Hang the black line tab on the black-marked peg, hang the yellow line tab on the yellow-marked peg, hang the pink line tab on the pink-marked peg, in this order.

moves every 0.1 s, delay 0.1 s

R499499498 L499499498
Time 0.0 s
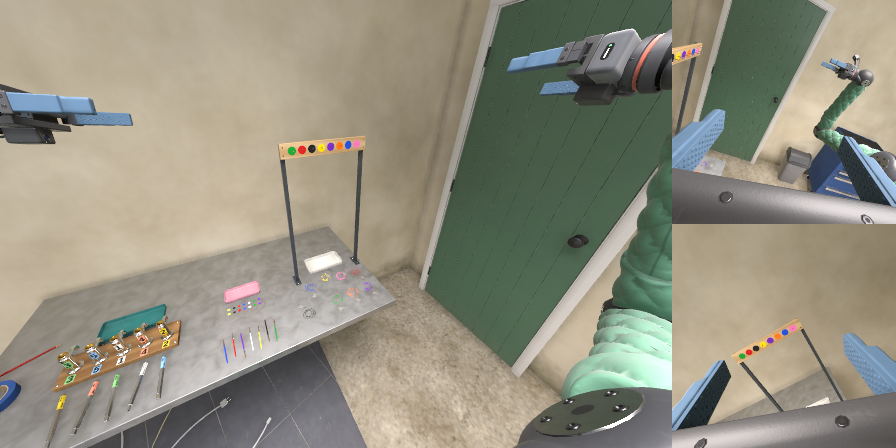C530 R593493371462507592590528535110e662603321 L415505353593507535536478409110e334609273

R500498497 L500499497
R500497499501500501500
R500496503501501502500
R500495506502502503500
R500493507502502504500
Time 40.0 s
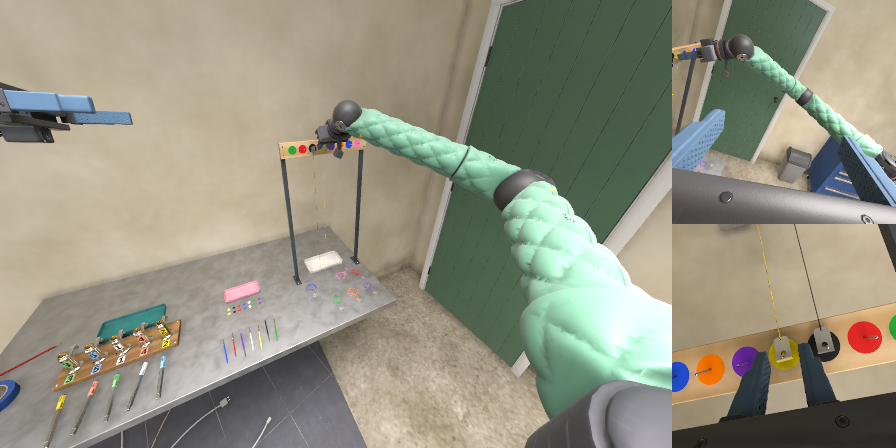C530 R494544475464554576410500457028e617551372 L416505352593507535536478409110e335608272

R505499487
R509499480
R512501475500501501500
R513507474497504504500
R514515478494507507500
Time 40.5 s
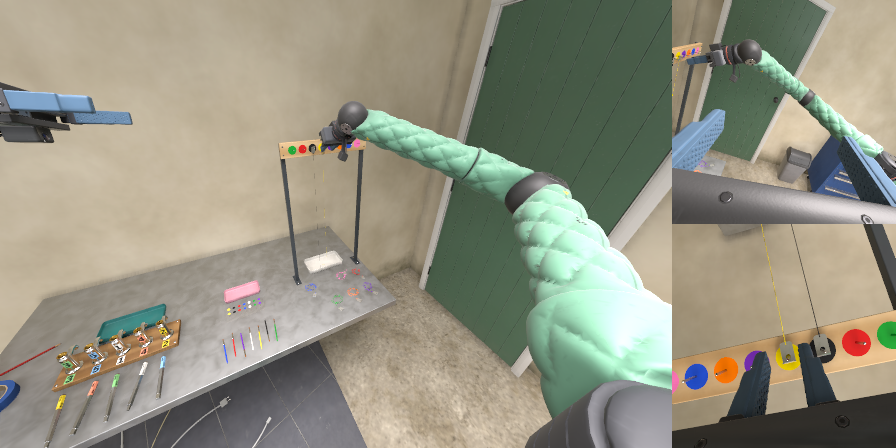C530 R498545467464554576409499458028e623551369 L416505351593507535536478409110e335608272

R513522483491509510500
R512525487490511512500
R511529490489512513500
R510529492490512512500
R509528494490512512500e509511494
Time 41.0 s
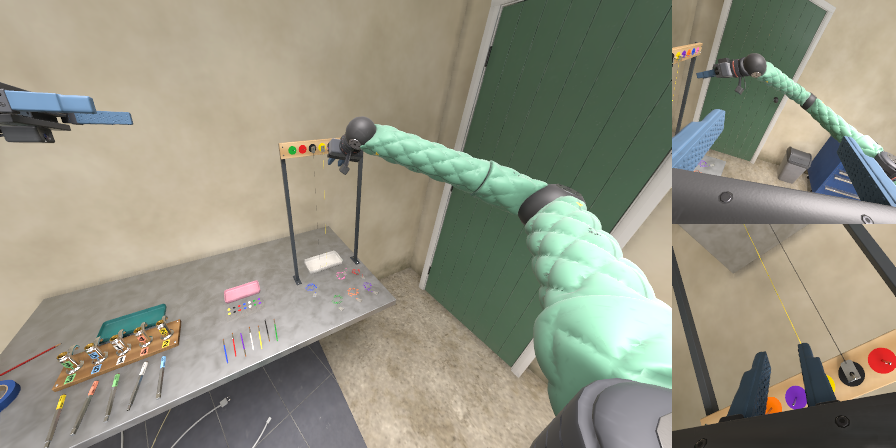C530 R505558460466559573406475477028e630557365 L416505352593507535536478409110e335608273

R508528494490513512500
R508529495490513512500
R508530496491513511500
R508529498491513511500
R507530498491514511500
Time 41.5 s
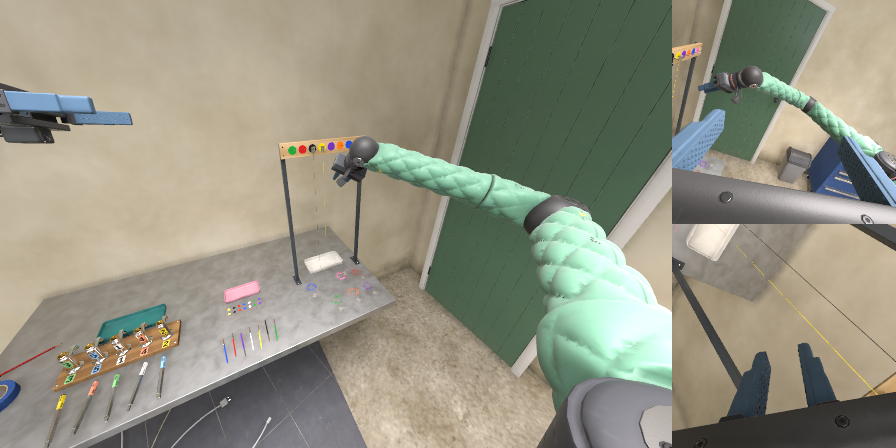C530 R510573458470564571412454504028e634563362 L416505352593507535536478409110e335608273

R506531498491514511500
R505531498491513511500
R506530499491514511500
R506529500491514511500
R505530500491514511500
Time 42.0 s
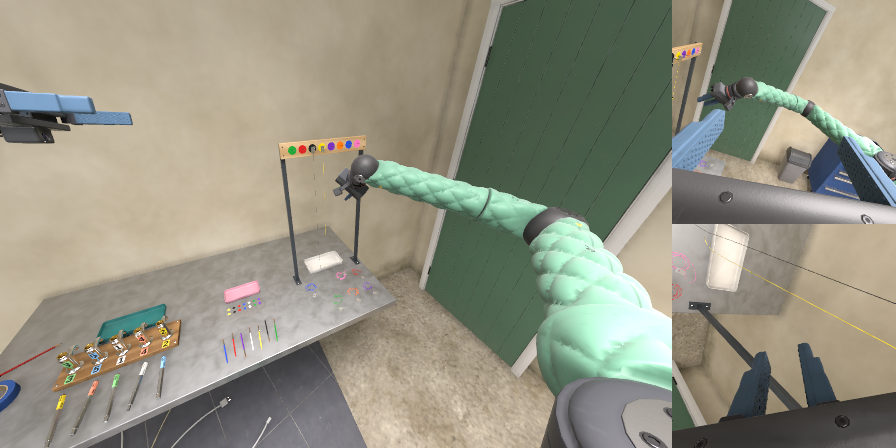C530 R513589458473569567427440533028e635570360 L416505352593507535536478409110e334608272

R504531500492515511500e499511499
R504530501492515510500
R504530501492515510500
R504530501492515510500
R504530501492515510500
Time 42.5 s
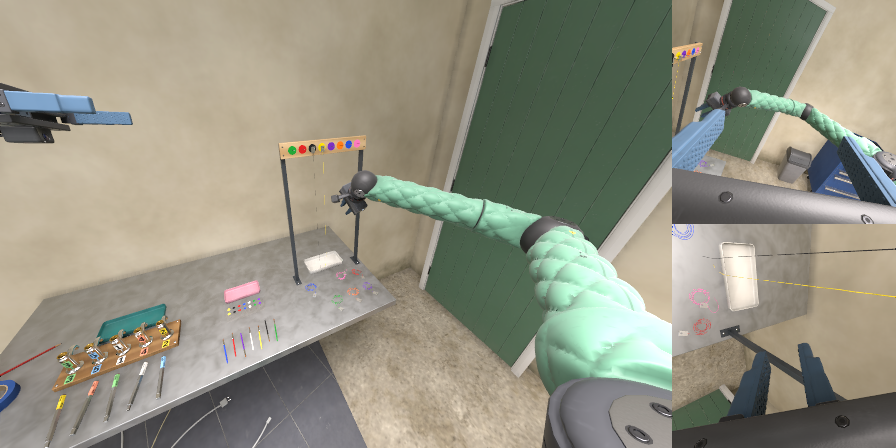C530 R516605460477574563452435558028e635576360 L416505352593507535536478409110e335608272

R504530502492515510500
R503530502492516509500
R503529503493516509500
R503530502493516509500
R503529503494516509500
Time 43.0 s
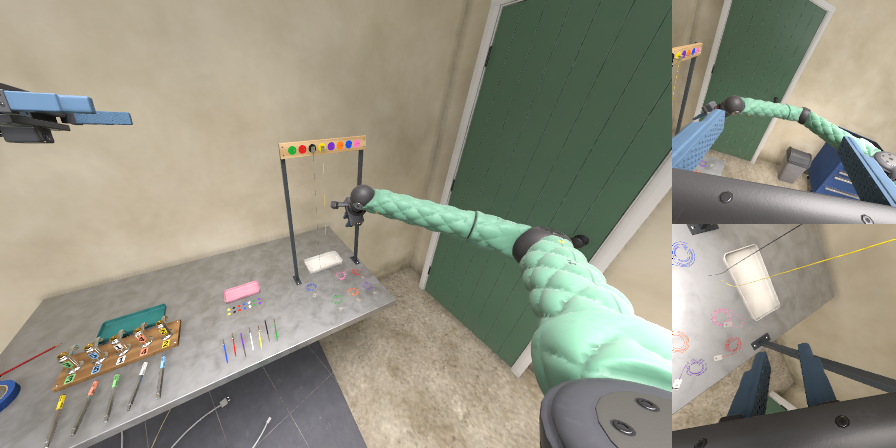C530 R518621462480578559482438577028e633583359 L416505352593507535536478409110e334608272

R502530503493516509500
R501530503493516509500
R502529503494517508500
R502530503494517508500
R501529504494517508500e490514502
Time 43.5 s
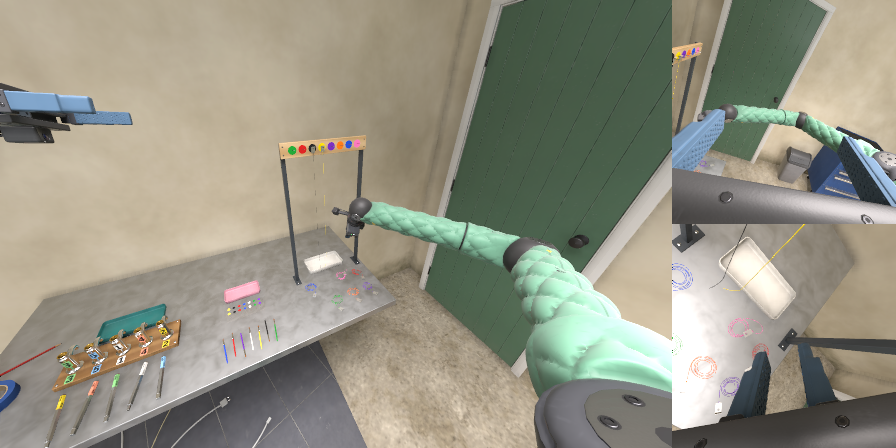C530 R519638464484582555516447584028e630591359 L416505352593507535536478409110e334608272

R501530504494517508500
R501529504494517508500
R501529504494517508500
R501530505494518508500
R500529505495518507500
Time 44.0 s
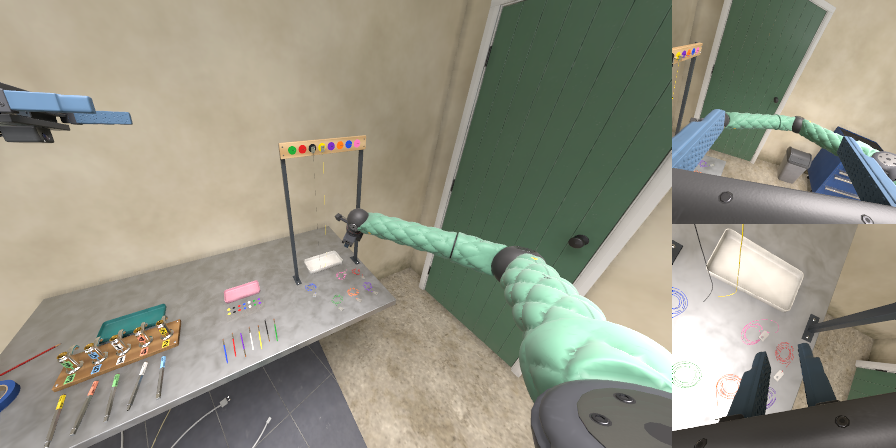C530 R520653467487586550548461579028e625599360 L416505352593507535536478409110e334608272

R499530504495518507500
R500528505495517507500
R500530505495518507500
R499529505496518506500
R499530505496518506500
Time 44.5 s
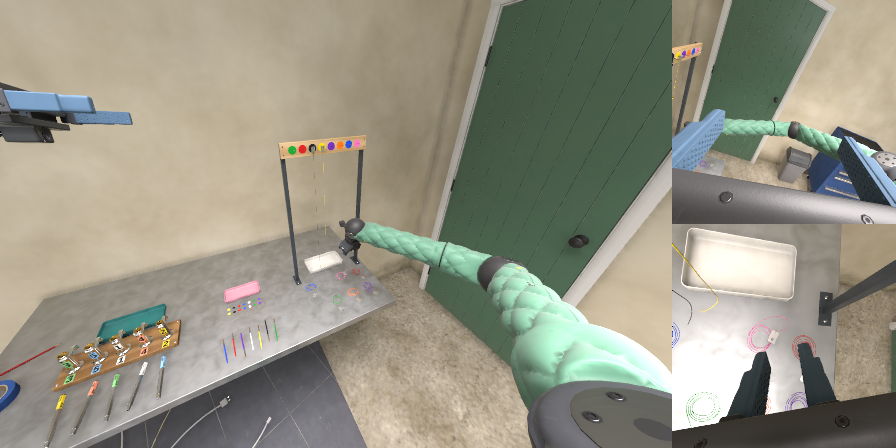C530 R521669470491589545575476562028e618608360 L416505352593507535536478409110e334608272

R499528505496518506500
R499529505495519506500
R498529505496519506500
R497529506496519506500
R498529506497518506500
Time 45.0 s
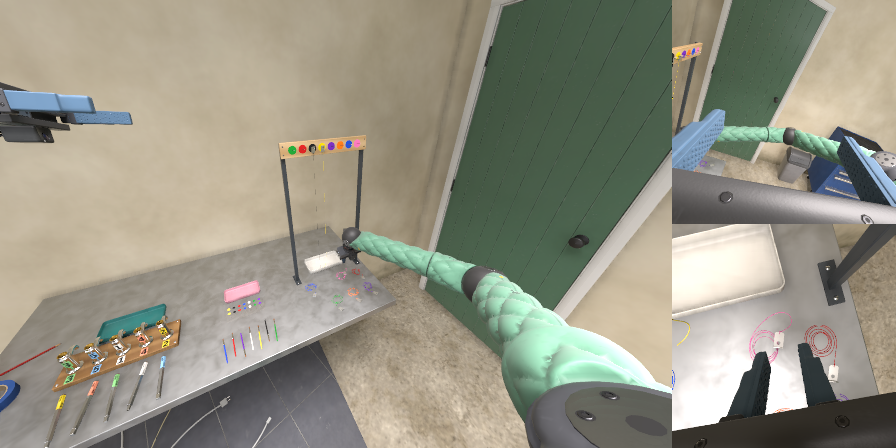C530 R520685474495592540593490535028e609616361 L416505352593507535536478409110e335608272

R497527505499517506500
R498525504500515506500
R497520503500511505500
R499516502500506503500
R498512500
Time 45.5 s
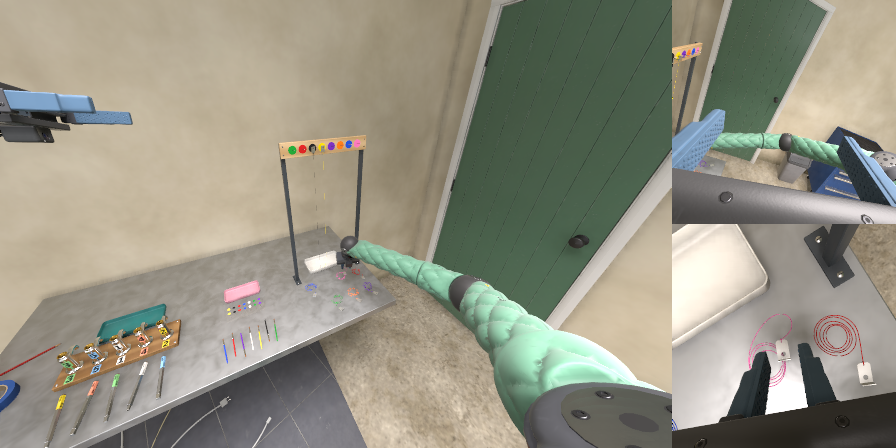C530 R519699476496592539599500511028e601624360 L416505352593507535536478409110e335608272

hold
R500500499
hold
hold
R498503497
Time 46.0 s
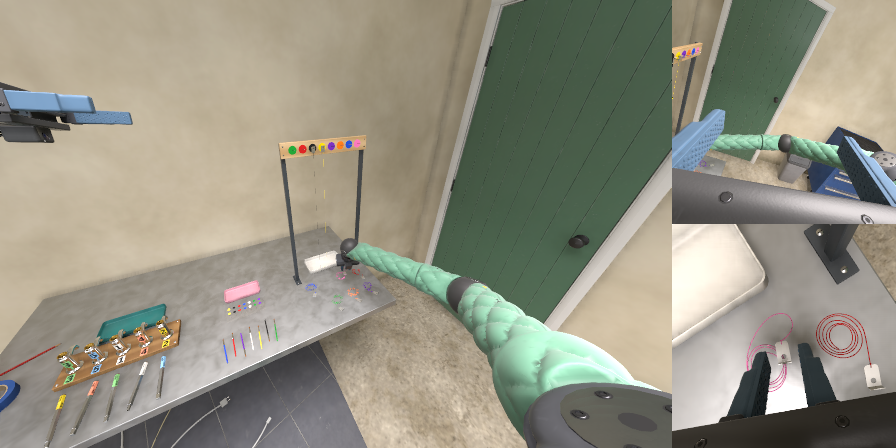C530 R519701477496592539599500510028e600626359 L416505352593507535536478409110e335608272

R498508496500501499500
R498513495
R498513497500501500500
R498512497
R499508498
